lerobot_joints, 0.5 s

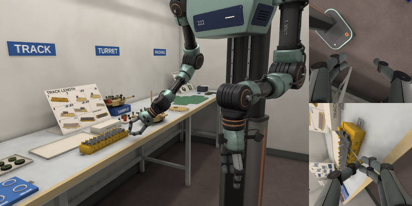R joints -37 15 87 -60 -27 -79, 271 -438 50, 60 -45 -66, -51 42 -75, 0, tips 0 -7 146, 12 9 147, -12 3 144. L joints -13 -1 101 -1 -91 -131, 333 235 103, -4 0 -100, 65 76 -2, 62, tips 0 40 146, 12 -39 147, -12 -39 147. Torso joints 945. Base. Camera 861 568 441, -59 -78 -20, -80 61 -3
{"right_j1.pos": -37.2, "right_j2.pos": 14.9, "right_j3.pos": 87.0, "right_j4.pos": -60.5, "right_j5.pos": -26.9, "right_j6.pos": -78.6, "right_grip.pos": 0, "right_thumb_x.pos": 0.0, "right_thumb_y.pos": -7.5, "right_thumb_z.pos": 145.7, "right_index_x.pos": 11.5, "right_index_y.pos": 8.7, "right_index_z.pos": 146.6, "right_middle_x.pos": -11.5, "right_middle_y.pos": 2.7, "right_middle_z.pos": 144.4, "left_j1.pos": -12.9, "left_j2.pos": -0.7, "left_j3.pos": 101.4, "left_j4.pos": -1.0, "left_j5.pos": -90.7, "left_j6.pos": -130.6, "left_grip.pos": 49, "left_thumb_x.pos": 0.0, "left_thumb_y.pos": 39.9, "left_thumb_z.pos": 145.8, "left_index_x.pos": 11.5, "left_index_y.pos": -38.9, "left_index_z.pos": 146.9, "left_middle_x.pos": -11.5, "left_middle_y.pos": -38.6, "left_middle_z.pos": 146.9, "t1.pos": 945.0, "forward.pos": 0.0, "left.pos": 0.0, "turn_left.pos": 0.0}

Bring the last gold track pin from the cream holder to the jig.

{"right_j1.pos": -36.3, "right_j2.pos": 16.8, "right_j3.pos": 86.0, "right_j4.pos": -58.7, "right_j5.pos": -26.5, "right_j6.pos": -78.6, "right_grip.pos": 0, "right_thumb_x.pos": 0.0, "right_thumb_y.pos": -0.1, "right_thumb_z.pos": 142.4, "right_index_x.pos": 11.5, "right_index_y.pos": -1.4, "right_index_z.pos": 142.6, "right_middle_x.pos": -11.5, "right_middle_y.pos": 1.0, "right_middle_z.pos": 143.6, "left_j1.pos": -12.9, "left_j2.pos": -0.7, "left_j3.pos": 101.4, "left_j4.pos": -1.0, "left_j5.pos": -90.8, "left_j6.pos": -130.7, "left_grip.pos": 49, "left_thumb_x.pos": 0.0, "left_thumb_y.pos": 39.9, "left_thumb_z.pos": 145.8, "left_index_x.pos": 11.5, "left_index_y.pos": -38.1, "left_index_z.pos": 146.8, "left_middle_x.pos": -11.5, "left_middle_y.pos": -38.5, "left_middle_z.pos": 147.0, "t1.pos": 945.0, "forward.pos": 0.0, "left.pos": -0.1, "turn_left.pos": 0.0}
